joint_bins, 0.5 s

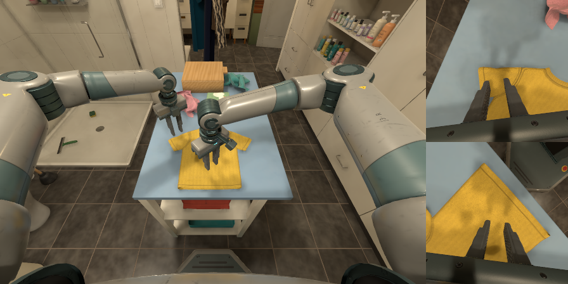R joints 88 15 -103 111 83 -78 59, 488 7 72, 0 -1 -100, -62 78 -1, 30. L joints 88 30 -102 86 89 -77 -86, 672 173 72, 0 -1 -100, 62 -79 0, 30. Torso joints 764. Base. Head 0 50. Camera 133 1 635, 64 0 -77, 0 -100 0

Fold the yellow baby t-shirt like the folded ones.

118 104 131 116 120 125 200 60 124 132 126 130 125 131 68 60 129 128 128 128 128 128
